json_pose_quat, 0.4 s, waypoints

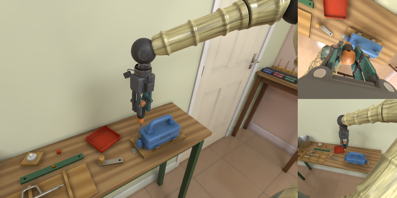R 659 -155 1102, -1 -1 -100, 6 -100 1, 33. Base. Camera 191 196 1514, 65 -54 -53, -60 -80 7
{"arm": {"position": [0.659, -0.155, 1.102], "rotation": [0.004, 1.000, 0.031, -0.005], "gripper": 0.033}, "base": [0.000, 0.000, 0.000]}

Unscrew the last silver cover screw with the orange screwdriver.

{"arm": {"position": [0.658, -0.156, 1.098], "rotation": [0.004, 0.898, 0.440, -0.001], "gripper": 0.000}}
